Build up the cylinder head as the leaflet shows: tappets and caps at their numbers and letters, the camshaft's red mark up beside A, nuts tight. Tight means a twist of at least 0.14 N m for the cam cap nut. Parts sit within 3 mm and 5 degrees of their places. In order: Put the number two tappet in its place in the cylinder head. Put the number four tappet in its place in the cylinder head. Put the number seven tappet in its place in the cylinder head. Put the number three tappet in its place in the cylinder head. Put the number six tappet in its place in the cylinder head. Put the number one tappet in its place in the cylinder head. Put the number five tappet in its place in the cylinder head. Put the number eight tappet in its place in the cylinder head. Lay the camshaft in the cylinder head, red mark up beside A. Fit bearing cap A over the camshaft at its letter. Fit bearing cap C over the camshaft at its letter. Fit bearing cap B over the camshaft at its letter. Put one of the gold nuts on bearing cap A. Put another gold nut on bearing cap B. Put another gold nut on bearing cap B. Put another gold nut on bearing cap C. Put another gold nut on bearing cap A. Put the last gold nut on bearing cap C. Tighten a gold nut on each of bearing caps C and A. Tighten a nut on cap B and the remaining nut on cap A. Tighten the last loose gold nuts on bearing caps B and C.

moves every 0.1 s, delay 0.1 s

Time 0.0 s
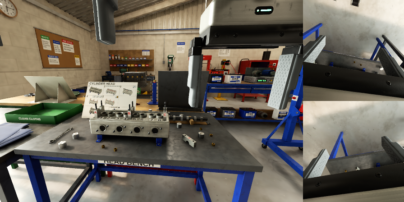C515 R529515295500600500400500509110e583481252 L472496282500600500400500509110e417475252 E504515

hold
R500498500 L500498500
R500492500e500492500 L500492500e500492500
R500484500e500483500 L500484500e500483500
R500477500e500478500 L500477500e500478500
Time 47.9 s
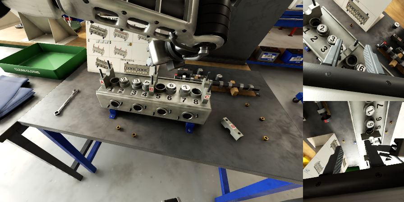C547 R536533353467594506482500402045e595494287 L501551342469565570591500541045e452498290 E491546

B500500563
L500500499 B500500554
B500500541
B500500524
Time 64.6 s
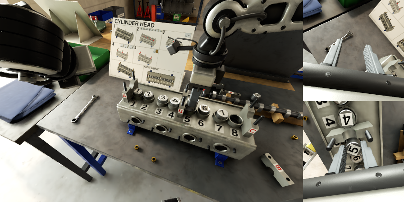C547 R529570316500600501535499594030e596504293 L445551325469565570591500541045e395495268 E491546

R499502500
R499505500
R499507500
R500508500
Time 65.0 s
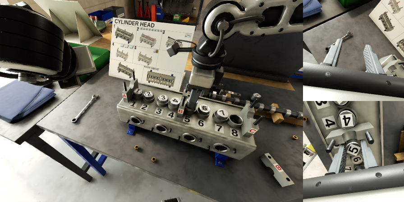C547 R528571316500600501535499594030e596504294 L445551325469565570591500541045e395495268 E491546

R500509500
R500509500
R500507500
R500505500
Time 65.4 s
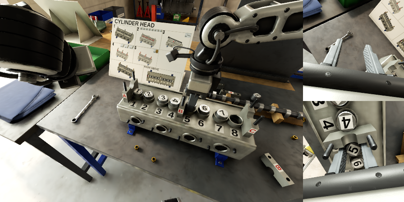C547 R528575316500600500535500594030e596506295 L445551325469565570591500541045e395495268 E491546

R500503500
hold
hold
R500501500500500500515
hold
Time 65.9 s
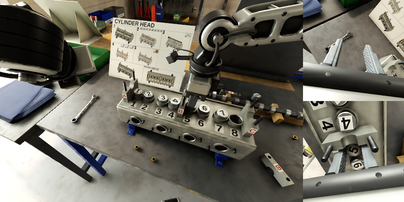C547 R528576316500600501535499594030e596506295 L445551325469565570591500541045e395495268 E491546

hold
hold
R500495500
R501486500500500499500
R508481504
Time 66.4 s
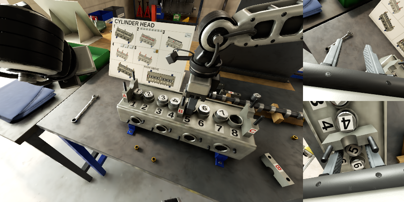C547 R528576316500600500535500594045e596506295 L445551325469565570591500541045e395495268 E491546

R518482508499499498500
R533486514498497497500
R546492520498495495500e519505484
R555497524498494493510e519508484
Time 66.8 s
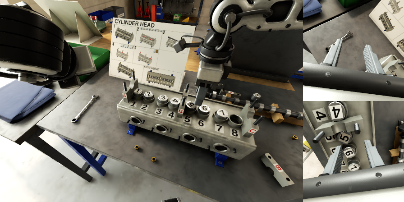C547 R539568320504600499533500595045e603506289 L445551325469565570591500541045e395495268 E491546

R558501524497494491500e515508487
R559505524497493490500e512509490
R559506525498493490500e509508492
R559507525498493490500e507509495
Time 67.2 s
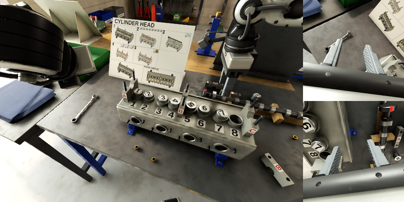C547 R563569330516599496523500597055e608510284 L445551325469565570591500540045e395495268 E491546

R558508526499493490500e506506495
R558510525499493490500
R558512525499494491500
R556515525499495493500
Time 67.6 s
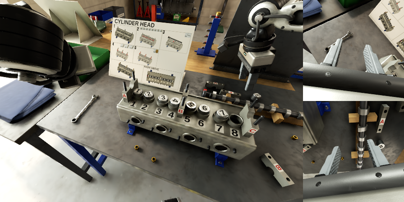C547 R584571339528596496515500599055e610512283 L445551325469565570591500541045e395495268 E491546

R555517526e502514502
R553522524501499497500
R550527523
R543532520501499499500e496517510
